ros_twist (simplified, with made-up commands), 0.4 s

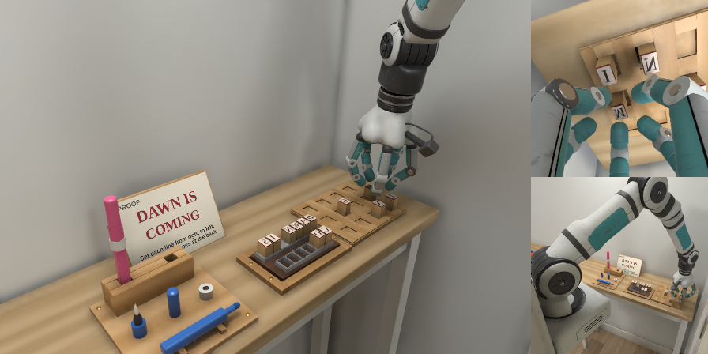R 643 -165 58, 12 0 -99, 83 54 10, 29, tips 0 -27 147, 30 -10 147, 15 21 147, -9 12 146, -31 -10 147. Base. Camera 118 361 420, 78 -43 -45, -47 -88 1

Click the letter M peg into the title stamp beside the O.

twist: {linear: {x: 0.000, y: 0.000, z: 0.000}, angular: {x: 0.00, y: 0.00, z: 0.00}}
gripper: {position: 0.036}
thumb: {thumb_x: 0.000, thumb_y: 0.000, thumb_z: 0.000}
index: {index_x: -0.010, index_y: 0.002, index_z: 0.000}
middle: {middle_x: 0.000, middle_y: 0.001, middle_z: -0.001}
ring: {ring_x: -0.015, ring_y: 0.021, ring_z: 0.000}
little: {little_x: 0.010, little_y: 0.002, little_z: 0.000}
cmd_vel: {linear: {x: 0.000, y: 0.000}, angular: {z: 0.000}}
